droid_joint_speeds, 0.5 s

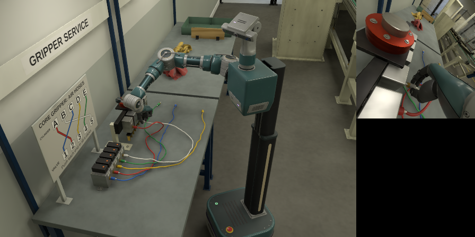R joints 96 33 -117 77 -86 105 -6, 542 -249 116, 2 -3 -100, -66 -75 1, 9, tips 15 36 124, 23 59 125, 6 60 125, -10 43 56, -22 42 51. Torso joints 760. Base. Camera 726 1212 1164, -21 -79 -58, -96 28 -4

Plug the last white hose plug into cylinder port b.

[-0.01, -0.04, 0.00, -0.14, -0.03, -0.01, -0.08, 1.00, 0.000, 0.000, 0.000, 0.000, 0.000, 0.000, 0.000, 0.000, 0.000, 0.000, 0.000, 0.000, 0.000, 0.000, 0.000, 0.000, 0.000, 0.000, 0.000]
